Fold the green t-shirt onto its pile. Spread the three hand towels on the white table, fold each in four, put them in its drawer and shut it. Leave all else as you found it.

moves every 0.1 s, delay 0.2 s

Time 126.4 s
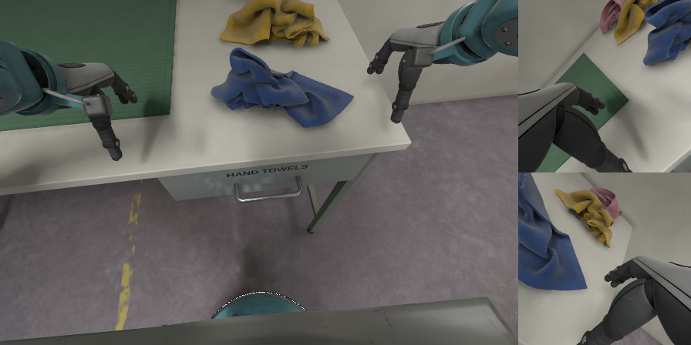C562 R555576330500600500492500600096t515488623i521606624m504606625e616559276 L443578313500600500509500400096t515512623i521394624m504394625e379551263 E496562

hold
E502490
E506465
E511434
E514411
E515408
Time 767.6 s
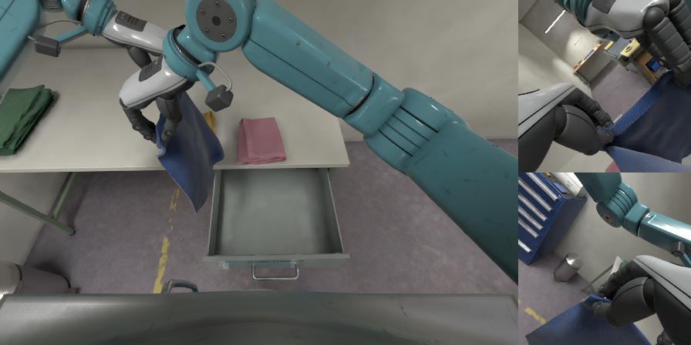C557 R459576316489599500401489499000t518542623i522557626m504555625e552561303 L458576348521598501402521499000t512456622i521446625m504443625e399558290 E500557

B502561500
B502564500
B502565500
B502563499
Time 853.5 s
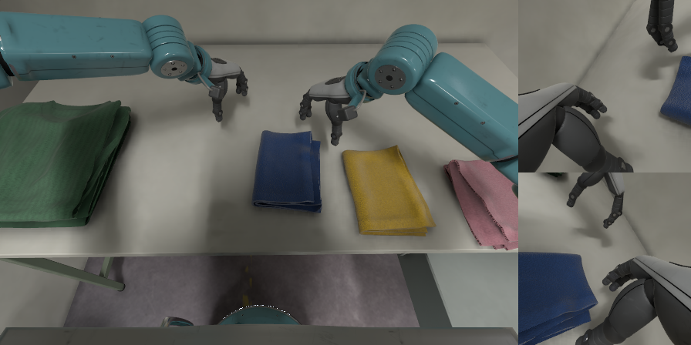C557 R533599344504600495448506585085t515496625i521597625m504597625e601568283 L481599363504600505452506413085t515503624i521403626m504404625e411533298 E500557

R491501530502514500500t500497500i500503500m500503500 L481501516499486501500t500502500i500498500
R492501529502514500500t500497500i500503500m500503500 L483501515499486501500t500503500i500497500m500496500
R493501527503515501500i500502500m500503500 L485501514499486501500
R494501524503515501500t500497499i500502499m500503500 L487502513499486501500t501503499i500497499m500497500
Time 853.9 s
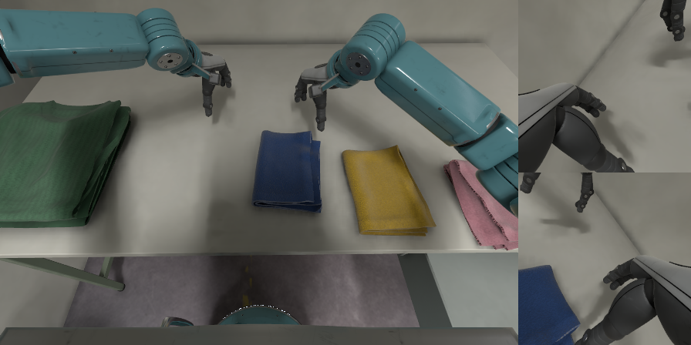C557 R529600358502600496468504595093t515493624i521601625m504601625e591568290 L473600370502600503471503404093t515507624i521399626m504399625e411533298 E500557

R494501521502514501500 L487501511498486501500m500498500
R495501517502514501500t500497499i500503499m501504500 L489501509498486501500t500503499i500497499m500497500
R496501513502514500500 L492501507499487501500
R498500508502509500500m500502500 L496501504500492501500
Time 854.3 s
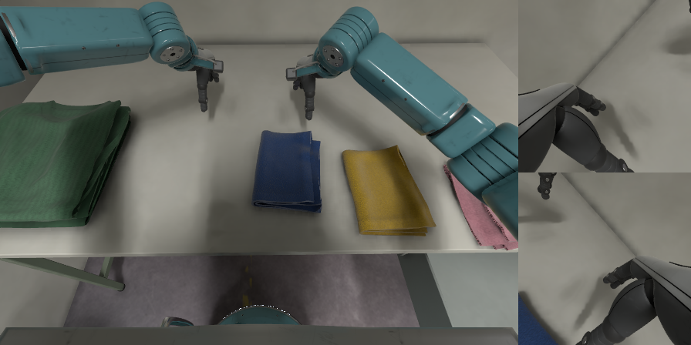C557 R526600367500600498489502599096t515490623i521601626m504604625e582568294 L467600375501600501491501400096t515510623i521398626m504396626e414534299 E500557

hold
L500500500
hold
hold
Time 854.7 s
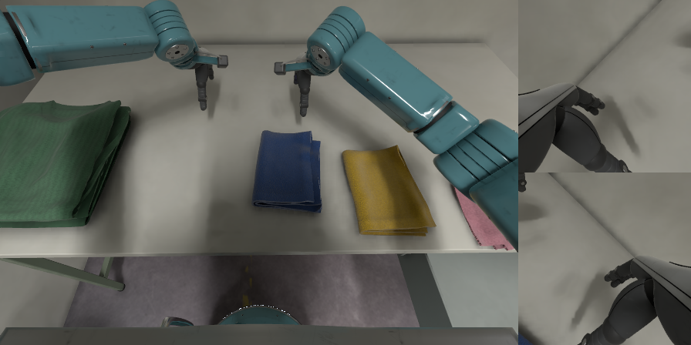C557 R525600370500600501499499600096t515488623i522606624m504606625e577567295 L465601376500600500501500400096t515512623i522394624m504394626e416534300 E500557

B498499500
B493494500
B484487500
B475481500
B468475500
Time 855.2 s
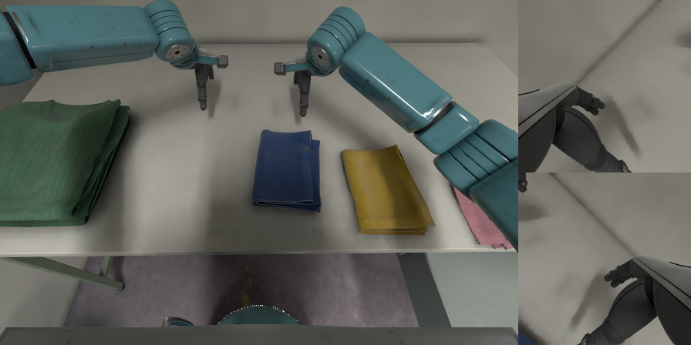C557 R526600370500600501499499600096t515488623i522606624m504606625e578567294 L465601376500600500501500400096t515512623i522394624m504394626e417534299 E500557

B461469500
B456465500
B452462500
B450460500
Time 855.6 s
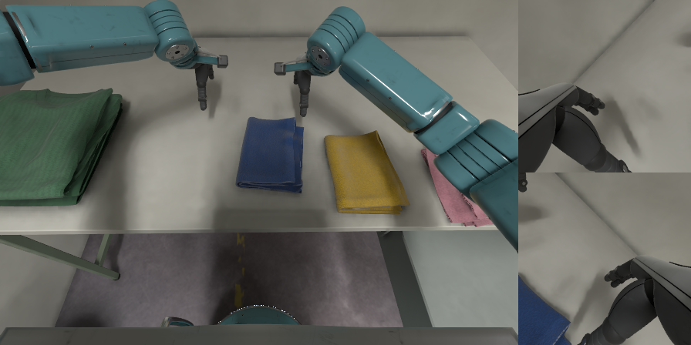C557 R526600370500600501499499600096t515488623i522606624m504606625e578567295 L465601376500600500501500400096t515512623i522394624m504394626e416534300 E500557

B448460500
B449460500
B451462500
B455465500
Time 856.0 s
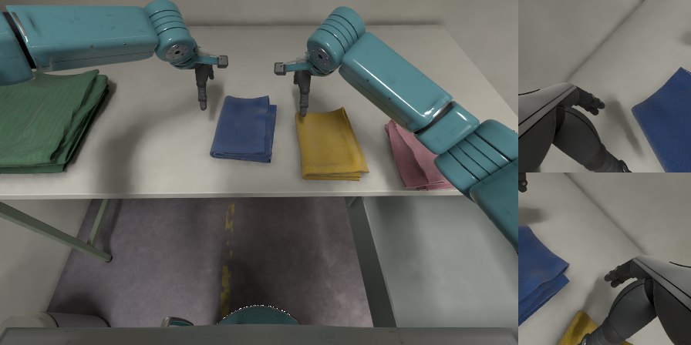C557 R525600370500600501499499600096t515488623i522606624m504606625e577567295 L465601376500600500501500400096t515512623i522394624m504394626e416534300 E500557

B460468500
B466473500
B473479500
B481485500
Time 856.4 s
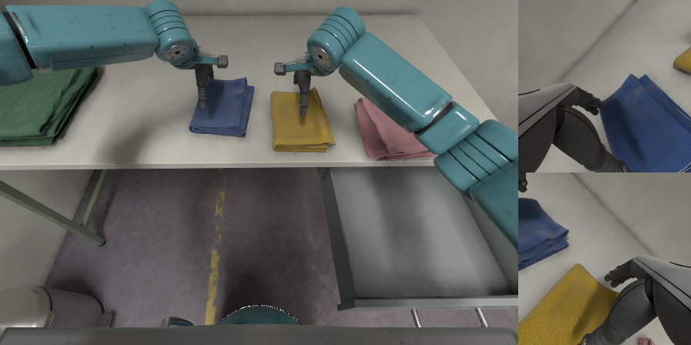C557 R525600370500600501499499600096t515488623i522606624m504606625e579567293 L465600376499600500501500400096t515512623i522394624m504394626e417534298 E500557

B490492500
B497495500
B501489500
B501476501
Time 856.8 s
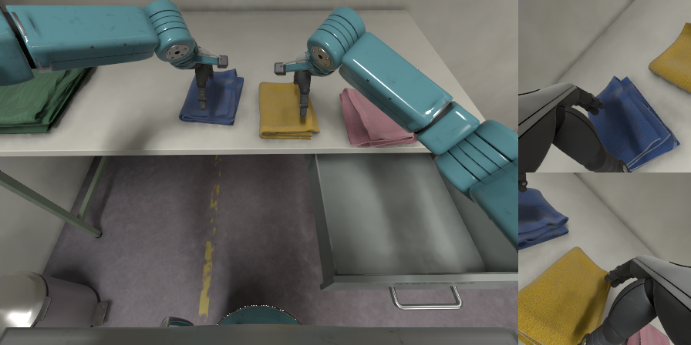C557 R525600370500600501499499600096t515488623i522606624m504606625e577567296 L465600376499600501501501400096t515512623i522394624m504394626e416534301 E500557

B501462501
B501451500
B501444500
B501440501
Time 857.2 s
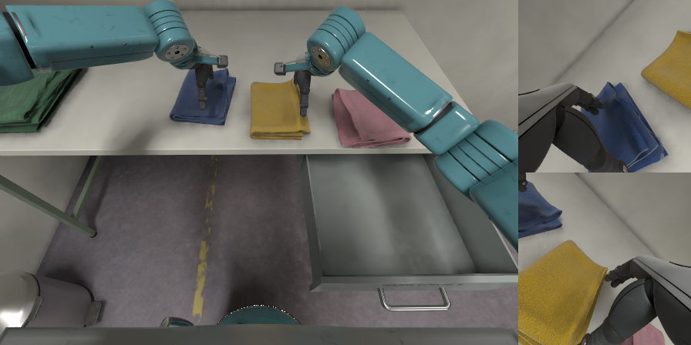C557 R526600370500600501499499600096t515488623i522606624m504606625e578567295 L465601376500600500501500400096t515512623i522394624m504394626e416534300 E500557

B501439501
B502442501
B502448501
B501457501
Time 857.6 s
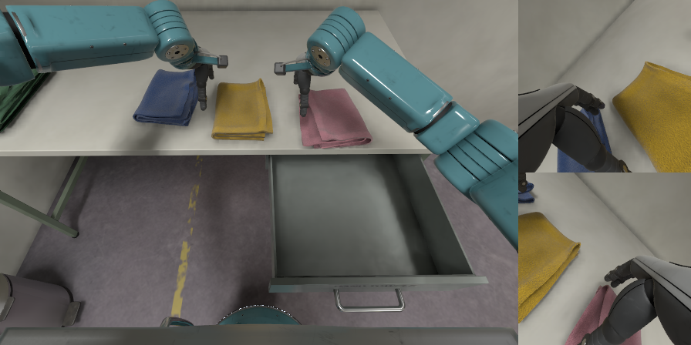C557 R525600370500600501499499600096t515488623i522606624m504606625e577567295 L465601376500600500501500400096t515512623i522394624m504394626e416534300 E500557

B500468500
B500481500
hold
hold
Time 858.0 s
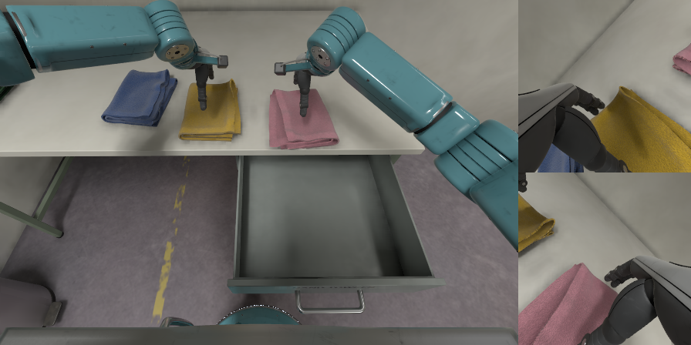C557 R525600370499600501499499600096t515488623i522606624m504606625e577567295 L465600376499600500501500400096t515512623i522394624m504394626e415534300 E500557

hold
hold
hold
R500500500
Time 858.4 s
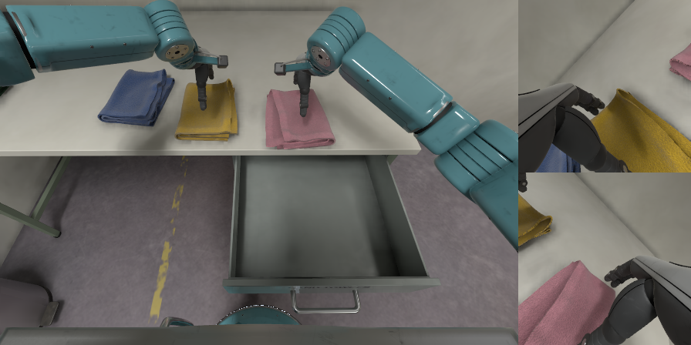C557 R526600370500600501499499600096t515488623i522606624m504606625e578567295 L465601376500600500501500400096t515512623i522394624m504394626e416534300 E500557

hold
hold
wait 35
R502506502t500501500i500499500m500499500 L499506505t500499500i500501500
R503513505t500502501i500498501m500498500 L498512510t500498501i500502501m500502500
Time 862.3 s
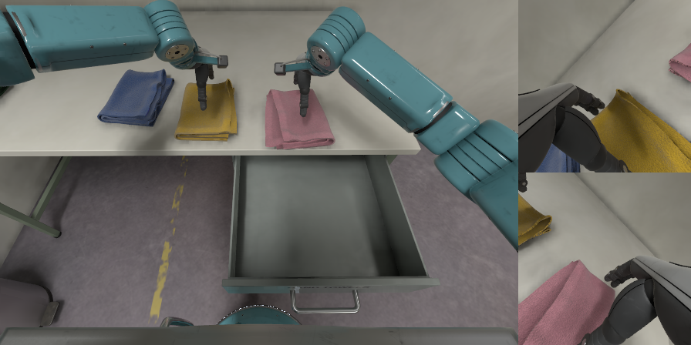C557 R525600370500600501499499600096t515488623i522606624m504606625e577567295 L465601376500600500501500400096t515512623i522394624m504394626e416534300 E500557

R504518507 L497517513
R505519507500501500500m500498500 L497518514500501500500
R504518505 L497518511m500501500
R503516503 L498516507
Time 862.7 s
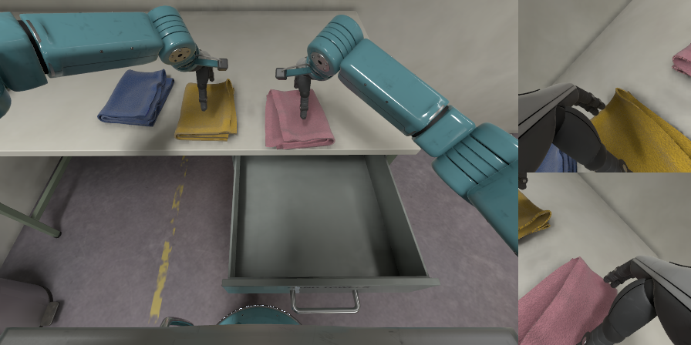C557 R527605372500600500499500600096t515489623i521603625m504605625e577569295 L464605380500600500501500400096t515511623i522396625m504396626e419538301 E500557

R501514501 L500514503
R500513500500500500500 L500512501
R500512500 L500511500
R500510500 L500511500
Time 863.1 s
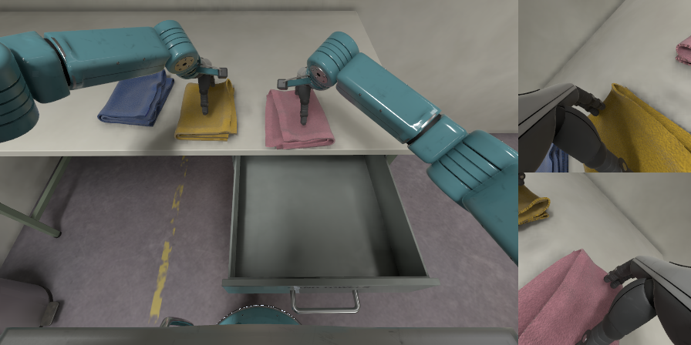C557 R528612374500600500500500600096t515490624i521604625m504604625e576571294 L464612383500600500500500400096t515510624i522396625m504396625e422543302 E500557

R500508500 L500509500
R500507500 L500507500
hold
hold
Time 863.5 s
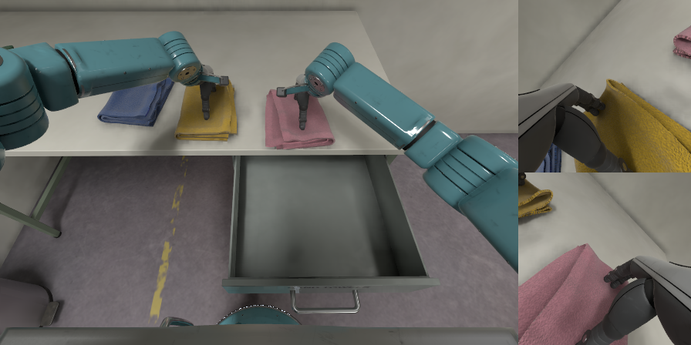C557 R528616374500600500500500600096t515490624i521604625m504604625e575573293 L464616383499600500500500400096t515510624i522396625m504396625e423545302 E500557

R500502500t500501500i499499500 L500502500t501499500i499501500
hold
hold
R502502500m501499500 L503502499
R505501500t501501501 L506502499i500501501
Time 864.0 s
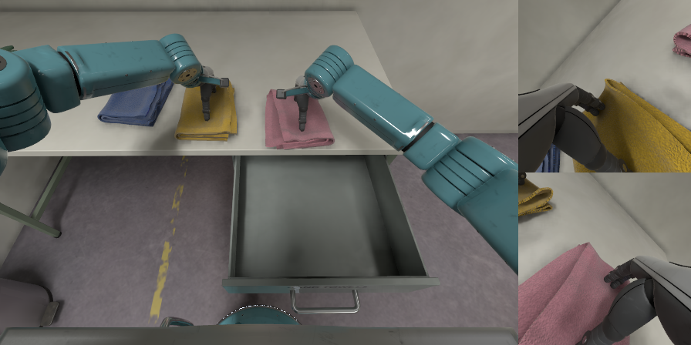C557 R528617374500600501500499600096t515490624i521603625m504604625e575573293 L464617383499600501500501400096t515510623i521396625m504396625e424546302 E500557

R508501499 L509502499t501498501m501501500
R510502499 L511501499
R510501499i500499500 L513501498
R510501500t499501500m499500500 L513502498i501500500e509498502
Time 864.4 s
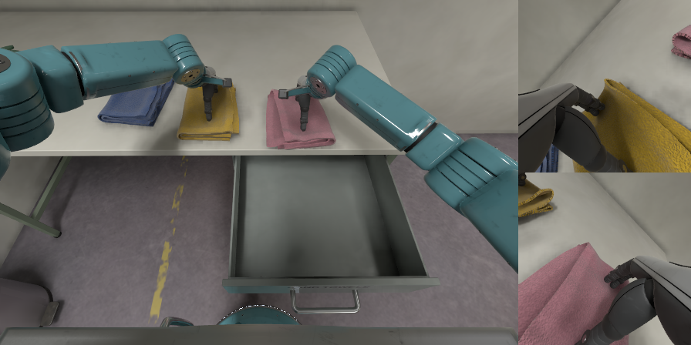C557 R529617374500600501500499600096t516490624i521603625m505603625e577573292 L466617383499600501500501400096t515510624i520397625m504396625e425546302 E500557

R510501500 L512502498i501499500
R509501500 L512501499
R508501500i501500500 L510501499t502500500
R506501500t499500500i501499500 L508501499i501499500
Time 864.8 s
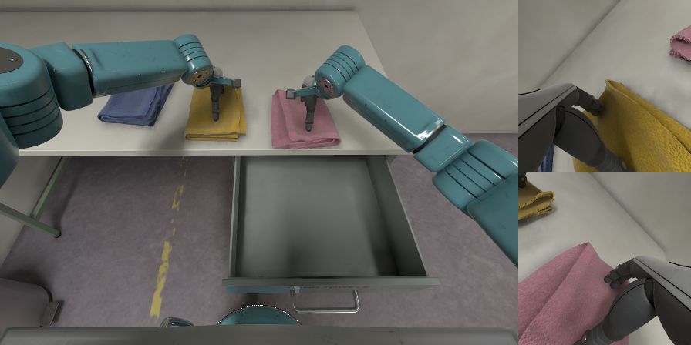C557 R533617373500600501500499600096t516491624i521603625m504603625e579573292 L470616382499600501500501400096t515509624i521398626m504397625e428545303 E500557

Ri500497501
R502501500t499500500i500496501
Ri499495502
Ri499495501 Lt501500500i500499500
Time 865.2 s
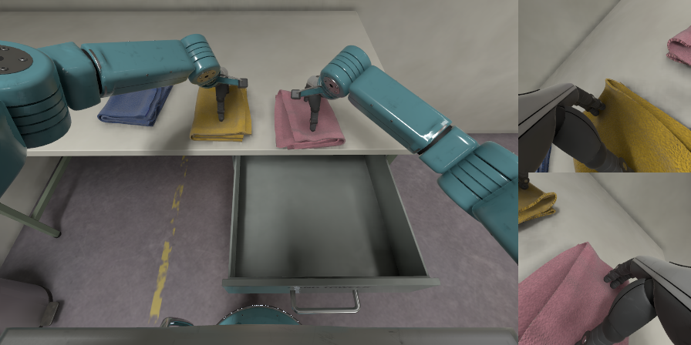C557 R535616373500600501500499600096t515491624i522602625m504603625e581573291 L473616382499600500500500400096t516509624i522397625m504397625e430546303 E500557

R501501500i499494501 L502502499t501500499
R505501500t499501499i500495501 L507502499i499499500m499500500
R510501499499501500500i500496501 L514502499t500500499
R514501499m500501500 L520501499t500499500
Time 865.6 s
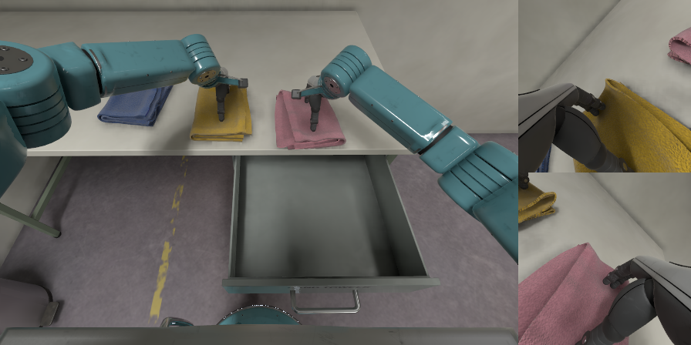C557 R535616373500600501500499600095t515490624i521598626m504603625e581573291 L474616382499600500500500400096t516509624i522397625m505397625e430546303 E500557

R515502500500501500500t499501500i500497501 L523501498t500497500
R517502500t500503501e512497497 L525501498t501495501
R518501500500501500500t500505501 L527501498t501496501m501500500
R519501500t500504501 L528501498i501499500
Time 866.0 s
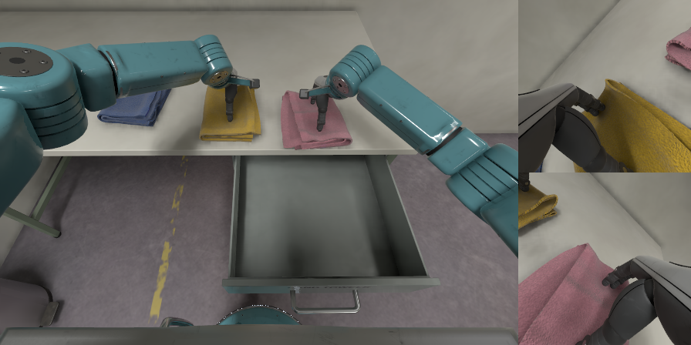C557 R539616373500600500501500600093t515491623i521596627m504603625e584574290 L480616382499600500500500400096t515509623i521397625m503397625e436547303 E500557

R518502499499501500500i500499500 L528502498
R518501499i500500499 L527502497t501499500
R517501499i500501500m499501501 L526501497
R516501499500501500500 L524501496t502499500e521508495
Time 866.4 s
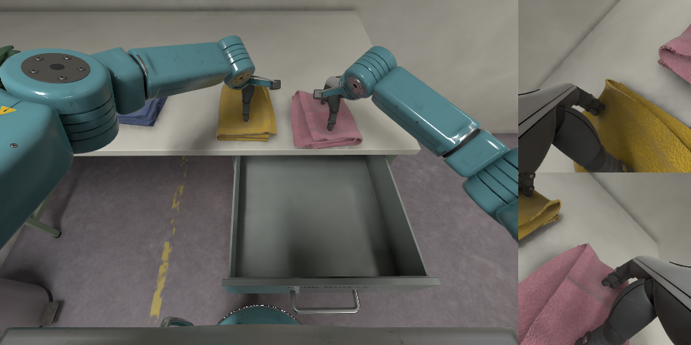C557 R547617373500600501502499600089t515495624i521595627m504603625e589573288 L490616381499600500500500400094t515506624i521397625m504396625e446548303 E500557

R514501498m499501500 L523501494e517509495
R513501495500501500500i499499500 L521502491i500501500e512508496
R512502493499501500500 L520501488e507507497
R510502491499502499500i500501499m500499500 L516501486t501499501m500501501e501507498
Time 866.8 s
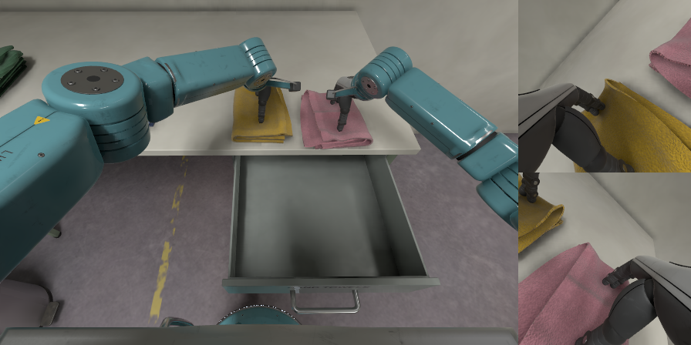C557 R554616372500600501503500600091t515495624i521597627m504604626e593572286 L502616379499600500500500400094t516505624i521396625m504396625e455551301 E500557

R507501491 L512501485e496507499
R504501490 L507502486i500501501
R502501490t501500500 L503502485t500501500
R501501489i500498501 L501501484i500502501m500502500
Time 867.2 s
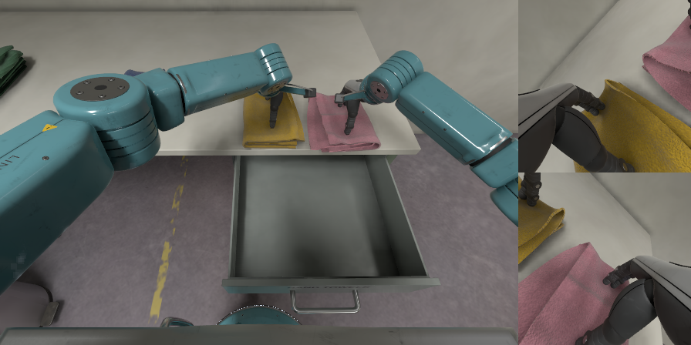C557 R558616369500600500505500600091t515495624i521599626m504604625e597573283 L508616374499600501500501400093t516504624i521396625m504396626e455554300 E500557

R501501489i500497501m500498500 L500501484
R500501489i500496501 L500501485
R500502490 L500502486
R500502491 L500502488
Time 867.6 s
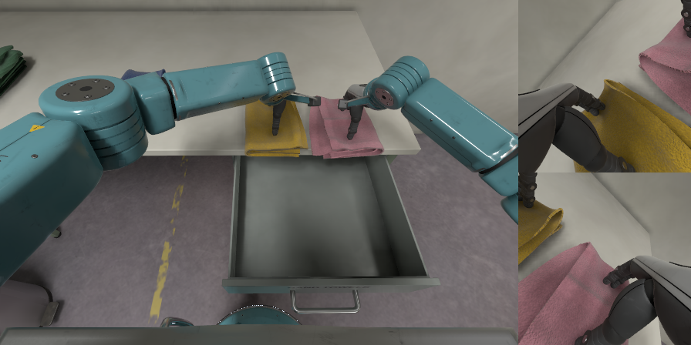C557 R559616364500600500506500600091t516496624i521599626m504604625e601574280 L509616368500600501500501400093t516505624i521397625m504397626e450554301 E500557

R500501493i500497501 L500501491t499500500m500501500
Rt499500500 L499501495
hold
hold
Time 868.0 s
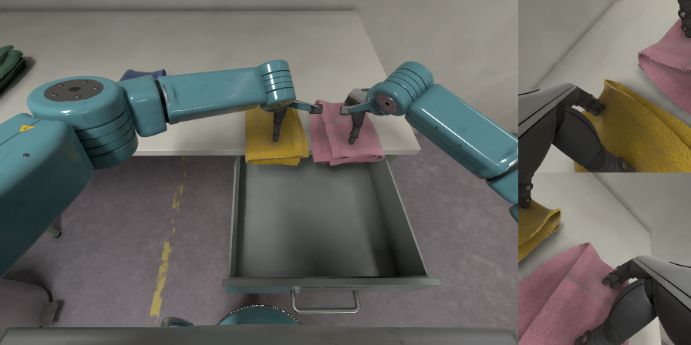C557 R559616361500600500506500600090t516496624i521597626m504603625e603574278 L509616363500600501500501400093t516505624i521397625m504397625e447555301 E500557

hold
Ri500499500
hold
Ri500500499
hold
Rm501500500
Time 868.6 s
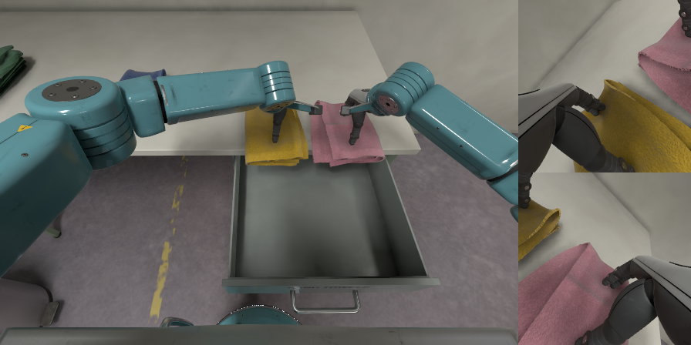C557 R559616360500600500506500600090t516495624i521597627m504603625e603574278 L509616362500600500500500400093t516505624i521397625m504397625e447555301 E500557

Ri500499501 Lt499500499
Ri500498501
Ri500497501
Lt499499501
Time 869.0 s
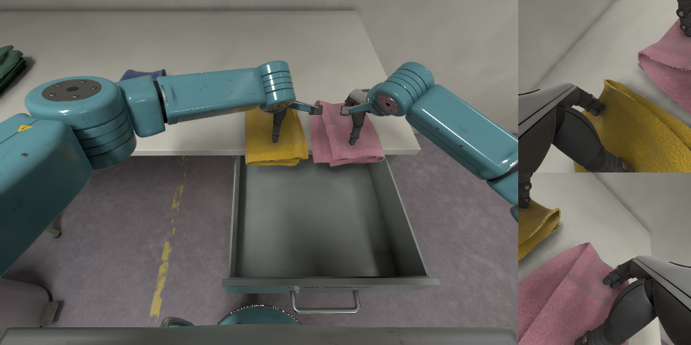C557 R559616360500600500506500600090t516495624i521598626m504603625e603574278 L509616362500600500500500400093t516505624i521397625m504397625e447555301 E500557

hold
R499500499t500501500i500496501m500498500 L500500500t500498501i500501500m500502499
R499494499502499500500 L500494499501500500500i500502500
R500488499503499500500t500502501m500496500 L499488499503500499500i500503500m500504500
